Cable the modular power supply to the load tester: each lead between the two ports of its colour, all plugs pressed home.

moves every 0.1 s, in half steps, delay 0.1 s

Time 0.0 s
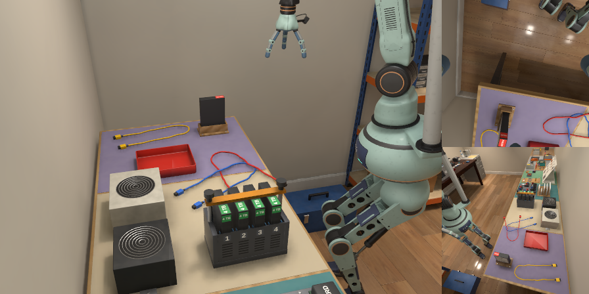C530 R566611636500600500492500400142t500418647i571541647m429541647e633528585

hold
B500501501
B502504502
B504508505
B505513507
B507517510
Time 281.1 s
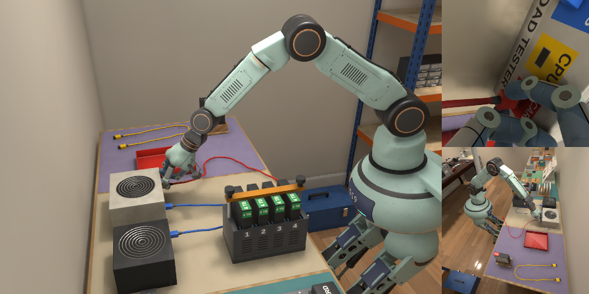C530 R455674497447584494416446490026t500529602i513490638m483492640e553564502

hold
hold
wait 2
R485504495
hold
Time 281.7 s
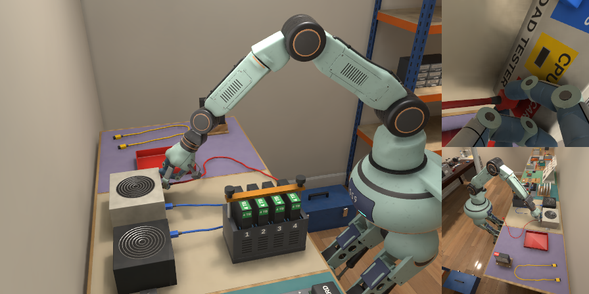C530 R455674497447584494416446490026t500529602i513490638m483492640e553564502

R484504497501500504500
hold
R486502497499500502500
hold
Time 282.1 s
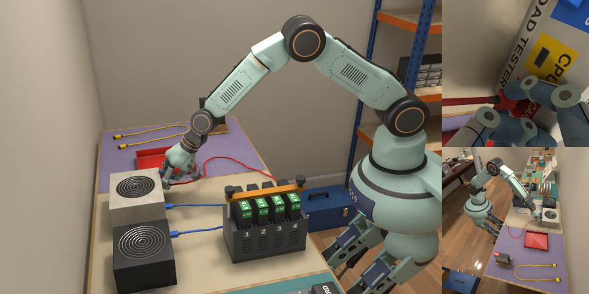C530 R454674497446584494417446490027t500529602i513489637m483491640e552564502

hold
R491502497
R494502498
R498502499
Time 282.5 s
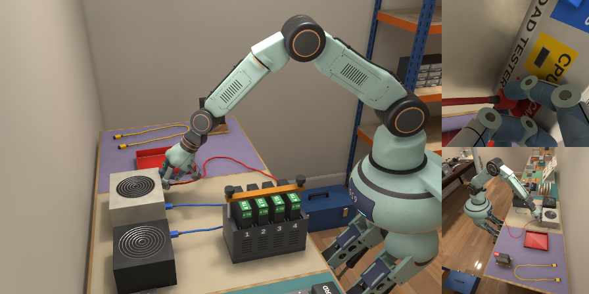C530 R454674497446584494417446490027t500529602i513489638m483491640e553564502

R502502501
hold
hold
hold
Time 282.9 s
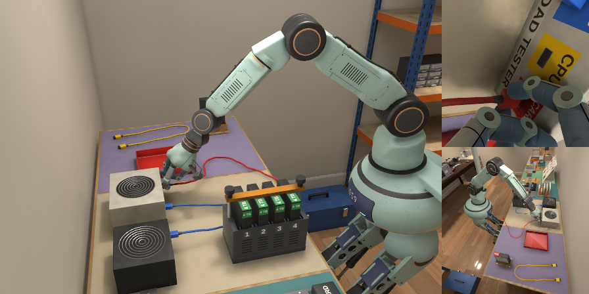C530 R455674498446584494417445490025t500529602i513492639m484494641e553563502

R498502499
R501502498
hold
hold
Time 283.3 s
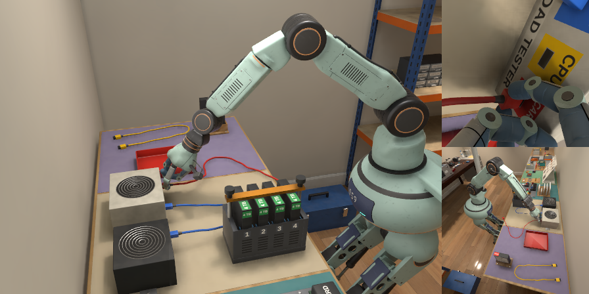C530 R456674498446584494417445490024t500529602i513493640m484495642e553563502

Ri498504499m505503497
Ri511507498m489507498
hold
R498500499i511506497m489507497
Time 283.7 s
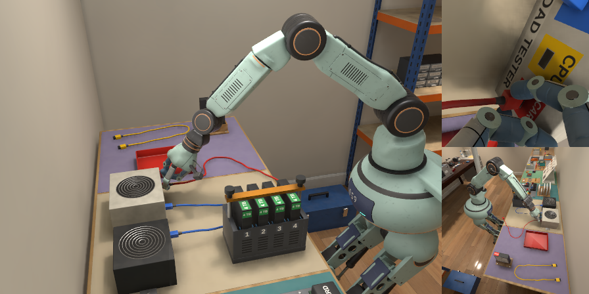C530 R455674497445584494417445490031t500529602i519497638m478499640e553563502

Ri515510501m488508499
Ri518514505m495504502
Ri521519507m498502503
Ri515519507m502499502
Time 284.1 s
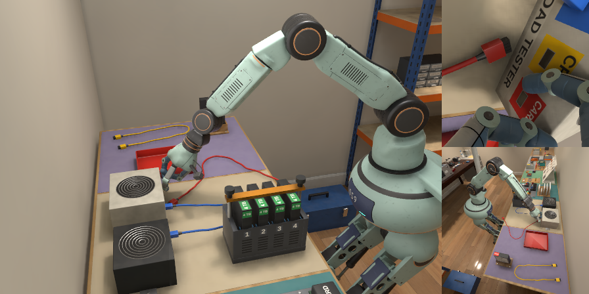C530 R456674498446584493417445490045t500529602i531501638m469505640e553563502

Ri508519507
Ri500519506
Ri493519506
Ri490518505
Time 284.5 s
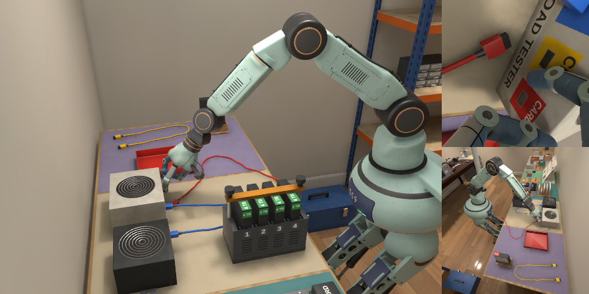C530 R456674497445583493417445489043t500529602i531503642m471504641e554562502

Ri488517503
R494504504i488517500
R511504510501504498500i489516497
R530504516501498498500i494516495
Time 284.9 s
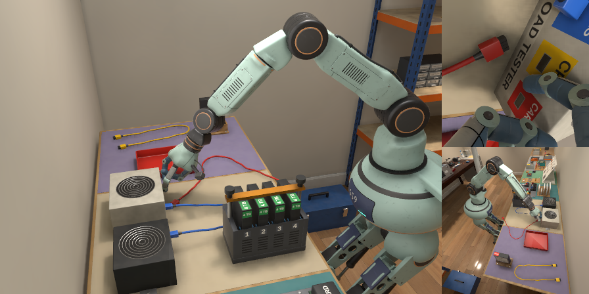C530 R457673497446584493417445488037t500529602i520509643m471504641e554561502

R533504515502480494500i504509495
R528506510501462492500i508496499m502502502
R520506504501446492500i505493505m505505504
R515506501503438491500i499494505m506506505
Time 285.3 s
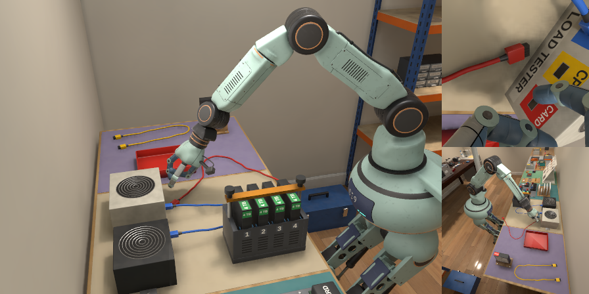C530 R463674499453586480421448466040t500529602i525513640m473506643e555560506

R513508498505436491500i496498505m505505504
R511508497505436491500i497500503m504503502
R508508494504440493500m502502501
R506508494506446494500
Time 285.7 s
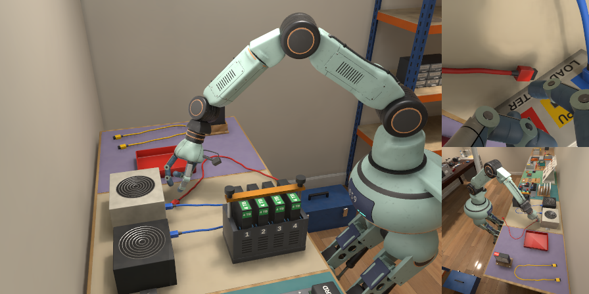C530 R466676497471589465444455431036t500529602i522512646m478511647e551566510

R507508492506458496500m501501500
R509506492503470497500
R506504496501484498500
hold
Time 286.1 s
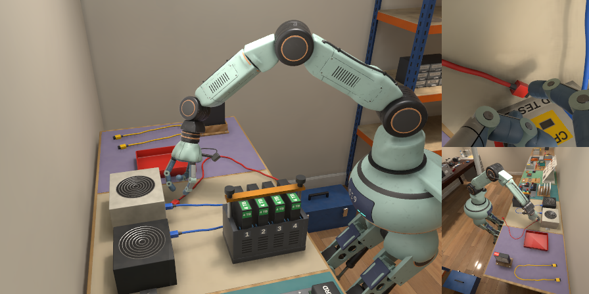C530 R468677496482591462461458418036t500529602i521512646m478512647e549569511

hold
hold
R495512496499512502500
R492522493501522503500
R492528493502520501500
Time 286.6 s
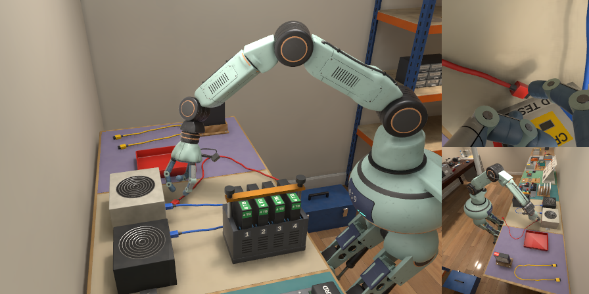C530 R468679496480591463456458421036t500529602i521512646m478512647e549570510

R495528496500516500500
R498526499
R499520502
hold
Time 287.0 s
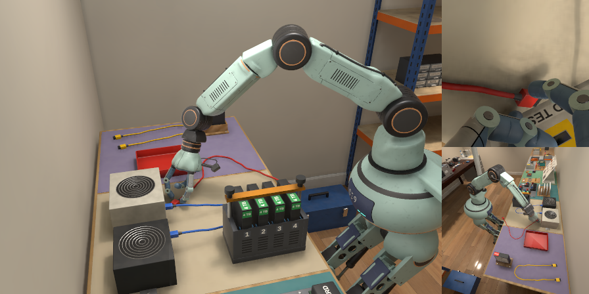C530 R466685495476591465449458425036t500529602i521512646m478513647e547572510

R500504500
hold
hold
R500498500
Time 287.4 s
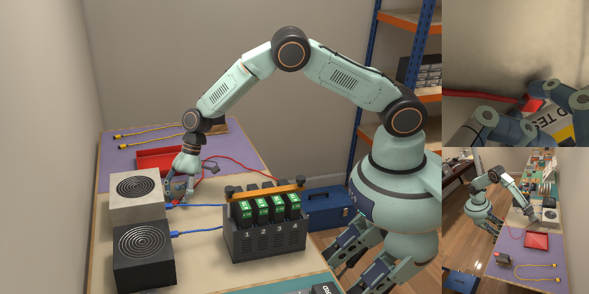C530 R466686495476591465449458425036t500529602i521512646m478513647e547573510

R502496501
hold
hold
hold
Ri495498501m505497501
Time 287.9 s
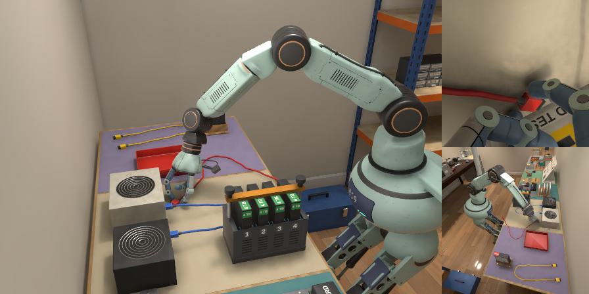C530 R467685495476591465449458425036t500529602i521512646m478513647e547572510

Ri489494495m511494495
Ri489494495m511494495
Ri489494495m511494495
Ri490494494m510494494
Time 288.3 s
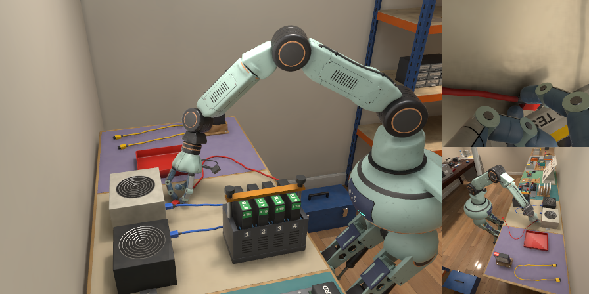C530 R467685495476591465449458425020t500529602i511506642m489506643e547572510

Ri490495494m510494494
Ri490495493m510495493
Rt500499498
Ri490498494
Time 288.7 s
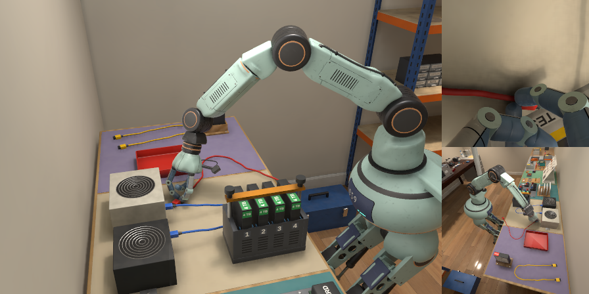C530 R467685495476591465449458425016t500529602i509502640m491503641e547572510

hold
Rt500499499
hold
Ri504503499m495503499
Rt500501501
Ri505503499
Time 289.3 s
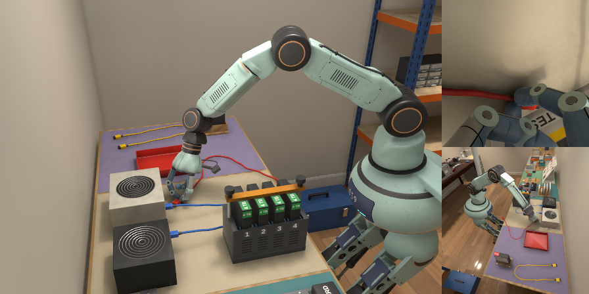C530 R467685495476591465449458425016t500527600i510503639m490503640e547572510

Ri507504502m494504502
Rt500499498i510507505m490507505
Ri506505504m494506504
Ri503504503
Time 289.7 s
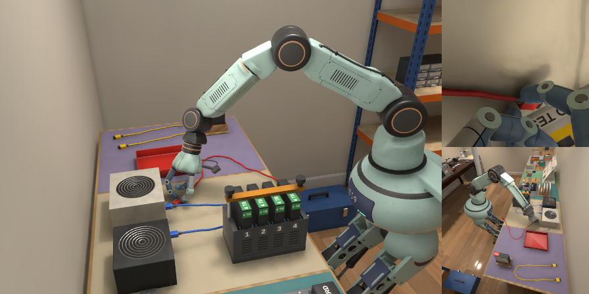C530 R467685495476591465449458425030t500528600i518509642m481509643e547572510

Rt500500499i501502502m499502502
Ri501501502m499501502
Ri501501502m499501502
Rt500500501i501501502
Rt500500502
hold
Rt500501502
R500502500500496500500t500501502
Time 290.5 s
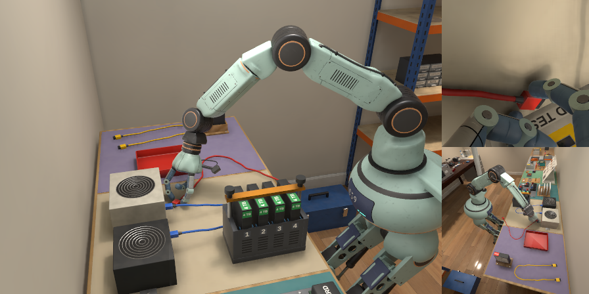C530 R467685495476591465449458425036t500528600i522512647m478513646e547572510

R502504501500494500500t500501502
hold
R500500500500498500500
R500500500
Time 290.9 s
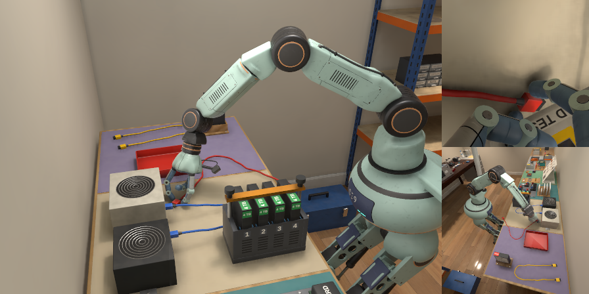C530 R467686495477591464452458423036t500529602i522512647m478513646e547573510

hold
Ri495497501m505497501
Ri490494496m510494496
Ri500500499m511494495
Ri494496500m510494495
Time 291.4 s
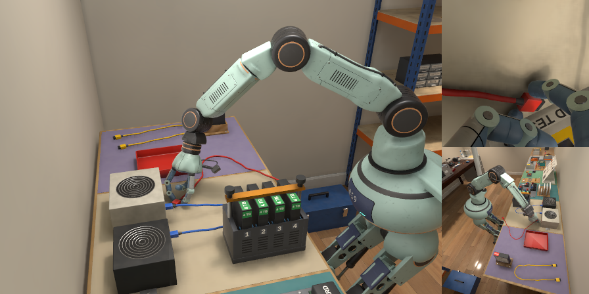C530 R467686495477591464452458423028t500529602i517510646m484509645e547573510

Ri489495494m510495494
Ri489495495m510495494
Rm511496494
Ri492498496m512497494
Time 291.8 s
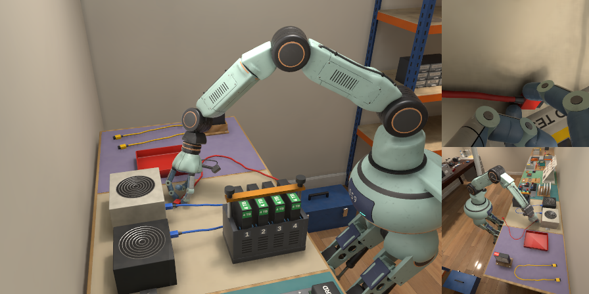C530 R467686495477591464452458423024t500529602i516507644m487505643e547573510

Ri492499497
Ri492500497
Rt500499498
hold
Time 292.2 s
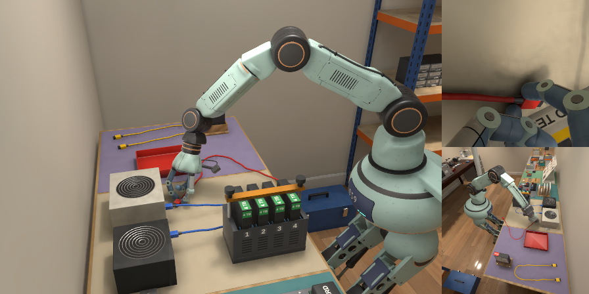C530 R467686495477591464452458423024t500529602i517507644m488505643e547573510

hold
R500496500
R500490500
hold
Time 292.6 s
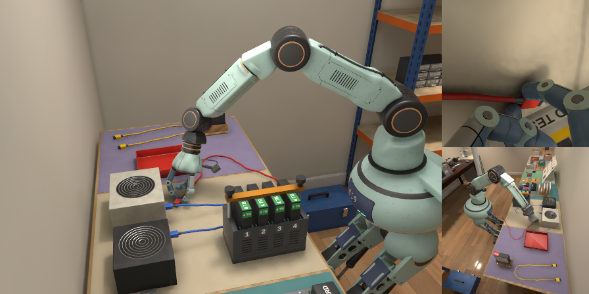C530 R467685495477591464452458423023t500528600i517507644m488505642e547572510

hold
hold
hold
R506500500500510500500
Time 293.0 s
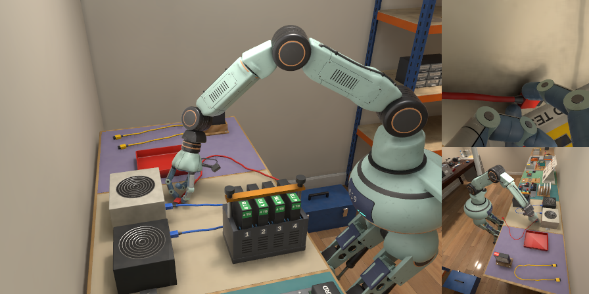C530 R467684495477591464452458423023t500528601i517507644m488504642e547572510

R512504502500518500500
R510504501499512502500
R504506501
hold
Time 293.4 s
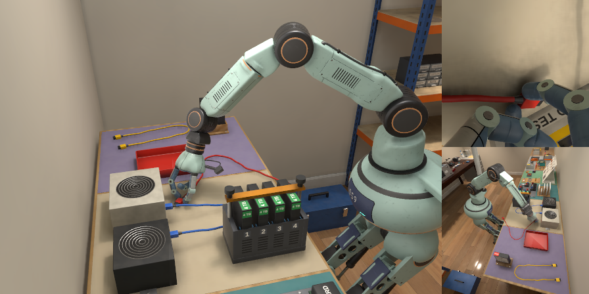C530 R469685495474590466446457428023t500528600i517507644m488504643e548570509

hold
hold
Rt500501502i505503499m495503499
hold
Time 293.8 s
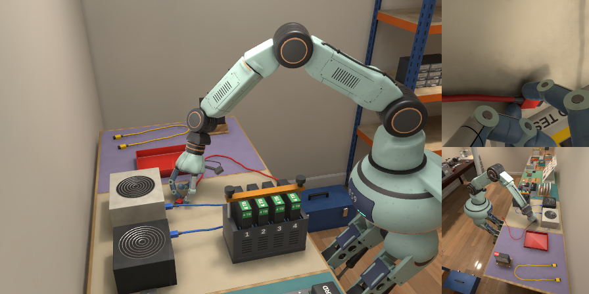C530 R468686496474590466446457428024t500528601i518507644m488505642e548570509

Rt500500498
Rt500499498i505504501m493504501
Ri502503502m493506503
Rt500499499i499502502m496504503
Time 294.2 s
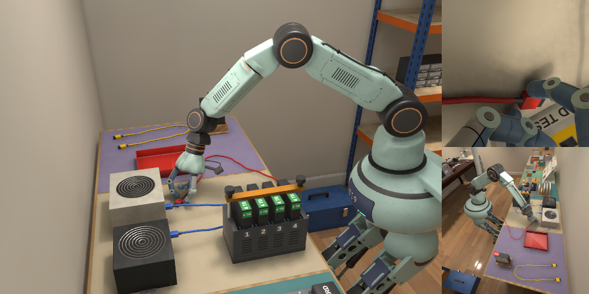C530 R468686496474590466446457428034t500528600i523511644m481509642e548570509

Ri498501502m499502503
Rt500501500m500501502
Rt500501501m500501502
Rt500501502
Rt500500502m500500501
Rt500500502
hold
R499502502500488500500
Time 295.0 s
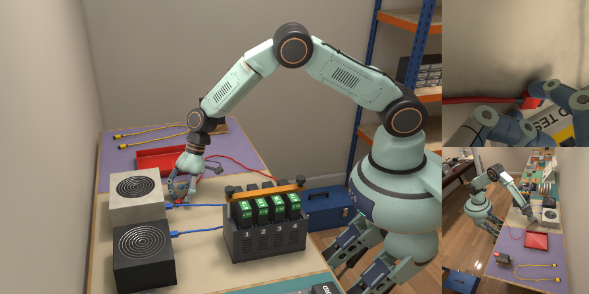C530 R468686496474590466446457428036t500528602i521512646m479512647e548570509

R497502501501474498500
R497500503501472498500
R499500504500476500500
R499500502500486500500
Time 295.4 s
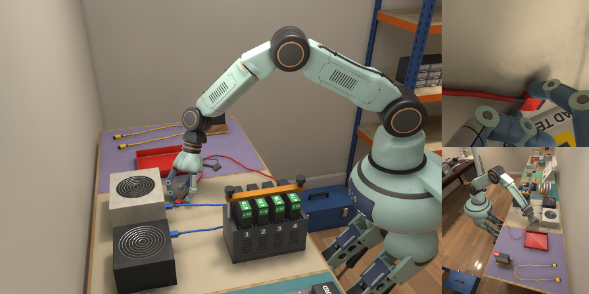C530 R468686496481591462460458419035t500528602i521512646m479512647e546574511

R500500500500494500500
hold
hold
hold
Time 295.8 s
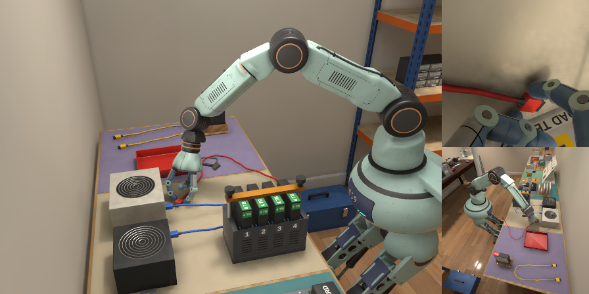C530 R468686496482591462462458418035t500528602i521512646m479512647e546574511

hold
hold
Ri495497501m505497501
hold
hold
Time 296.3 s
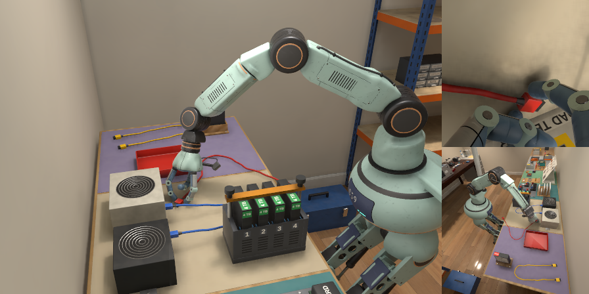C530 R468686496482591462462458418033t500528602i520512647m480511648e546574511

Ri495497501m506497500
R500502500i495496500m506496499
Ri495496500m507496499
R500504500i493494498m509495497
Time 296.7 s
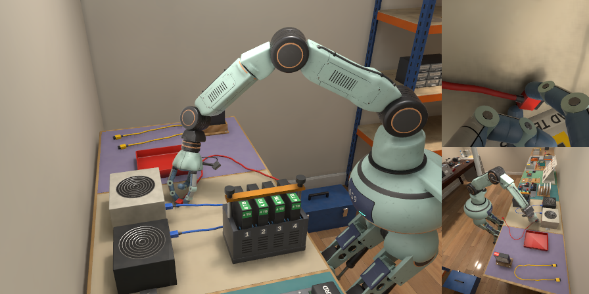C530 R468685496482591461462457418028t500528602i518511649m485509648e546574511

Ri490492495m510495495
hold
Rm507498496
Rm507500496
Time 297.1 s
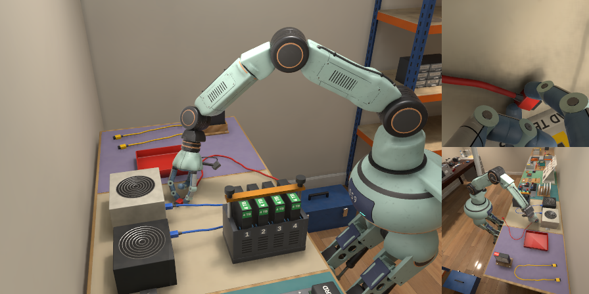C530 R468685496482590461462457418026t500528602i517510649m486506647e546574511

Ri491494496m507503497
Rm507504497
Rm507505497
Rm508504497
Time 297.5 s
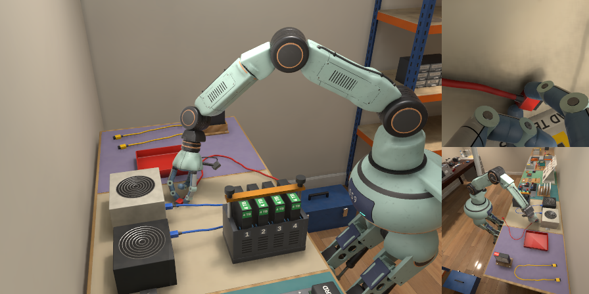C530 R469685496482590461462457418027t500528602i517510649m486509646e546574511

Rm508502498
Ri493494497m508498498
Rm506496499
Rm504493499
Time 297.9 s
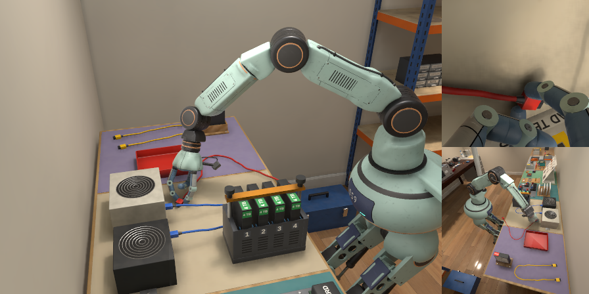C530 R468685496482590461462457418028t500528602i518510649m486511647e546574511

Rm504491498
Rm505491497
Rm506493496
Ri495496496m494501499
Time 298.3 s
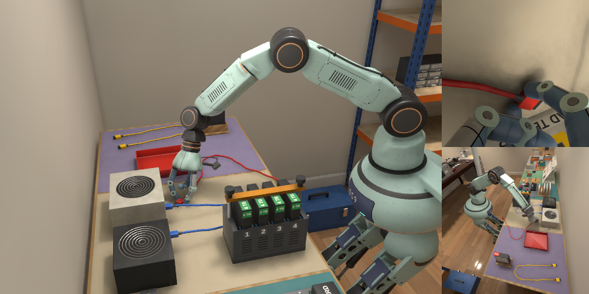C530 R468685496482590461462457418026t500528602i517509649m486506647e546574511

Ri496497497
Ri498499498m496504499
Ri502502500m495507500
Ri505504502m495508501
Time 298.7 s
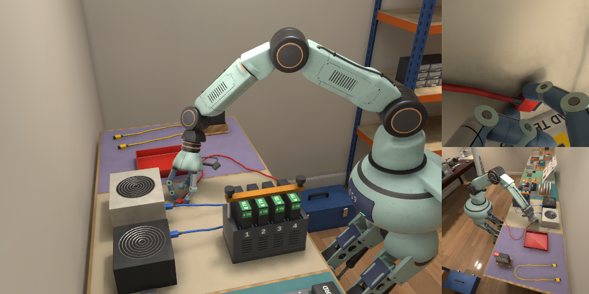C530 R469685496482591462462458418029t500528602i516509647m481509646e546574511

Ri506504503m497504502
Rm500500501
Rm501498501
Ri505501502m502498500
Ri505500502
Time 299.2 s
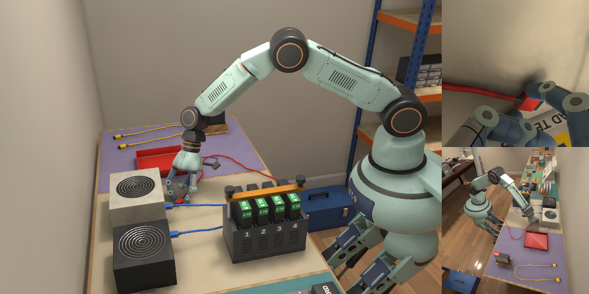C530 R468685496482591462462458418033t500528602i518511648m479512648e546574511

Ri505499502
Ri505498502m500499500
hold
R501504498500502500500i506498502
R502506501497506495500i507498502
R503508503496506492500i508499502
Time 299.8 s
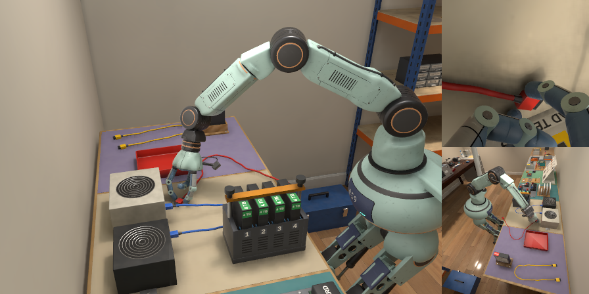C530 R468685496482590461460457419033t500528602i518510649m479511648e546574512

hold
Ri509499502
hold
Ri509498501m500498500
R503504499
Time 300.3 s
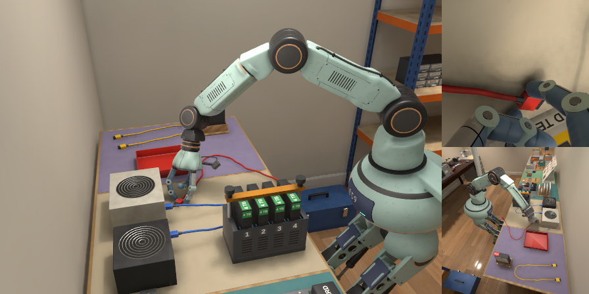C530 R469685497483590460458457420034t500528602i520511649m479511648e546575512

R503500499m500497500
R503496499i504498500m501496500
Ri498499500
Ri494501499m500501500
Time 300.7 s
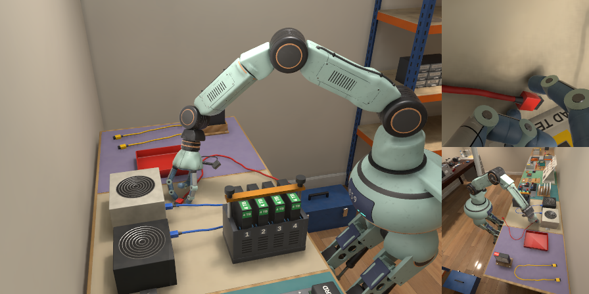C530 R469685497484590460458457420036t500528602i526509650m479509648e546574512

R500504500i495502498m500503499
R500506500i498503498m499504499
Rm499503499
Rm499505499
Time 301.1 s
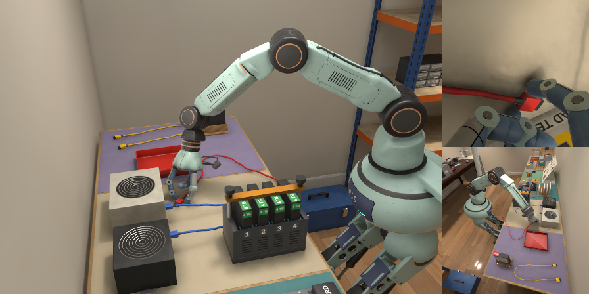C530 R469685497484590461458457420034t500528602i521511648m479511647e546574512

Rm499503499
Ri500500499m500501500
R499500502m500499500
hold
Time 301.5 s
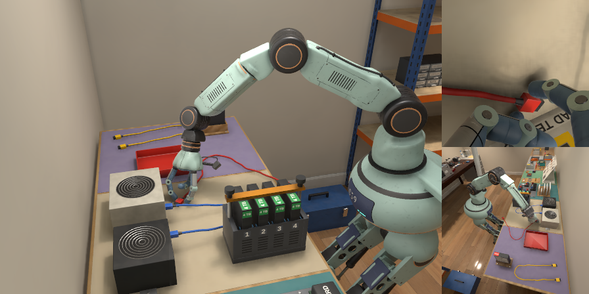C530 R469686497484590461458457420036t500528602i521512647m479514646e546575512

R497500501
R497500501
hold
hold
hold
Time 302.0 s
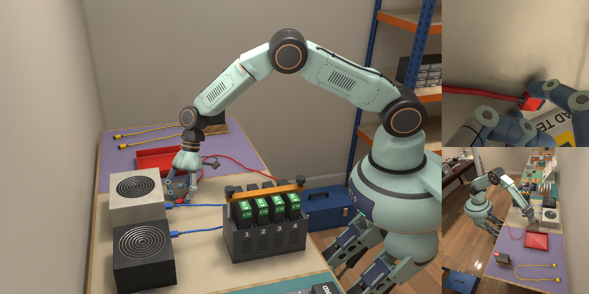C530 R469686497484590461458457420036t500528602i521512647m479513646e546575512

Ri495497501m505497501
hold
Ri494497500m505497501
Ri495497499m505496500
Rm505495500
